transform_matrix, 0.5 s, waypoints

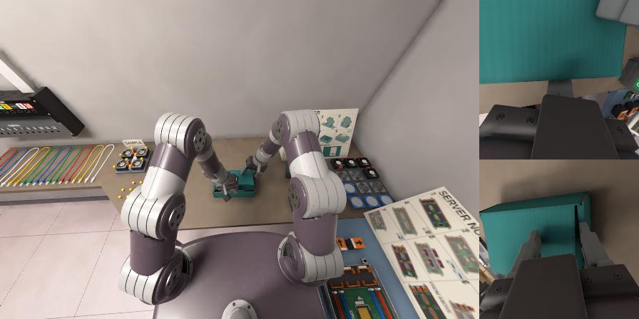R 472 -94 940, 8 34 -94, -8 -94 -34, 59. L 381 -18 942, 6 -37 -93, -7 -93 37, 0. Base. Head -5 52. Camera 16 -7 1653, 61 -5 -79, -9 -100 0
right matrix: 0.994 -0.083 0.075 0.472 -0.103 -0.936 0.337 -0.094 0.042 -0.343 -0.939 0.940; gripper: 0.059
left matrix: 0.996 -0.070 0.056 0.381 -0.045 -0.927 -0.372 -0.018 0.078 0.368 -0.926 0.942; gripper: 0.000
base: 0.000 0.000 0.000
head: -0.086 0.907

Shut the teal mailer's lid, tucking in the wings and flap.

right matrix: 0.994 -0.088 0.067 0.472 -0.099 -0.976 0.194 -0.090 0.049 -0.199 -0.979 0.930; gripper: 0.060
left matrix: 0.996 -0.070 0.059 0.374 -0.043 -0.927 -0.372 -0.017 0.080 0.368 -0.926 0.981
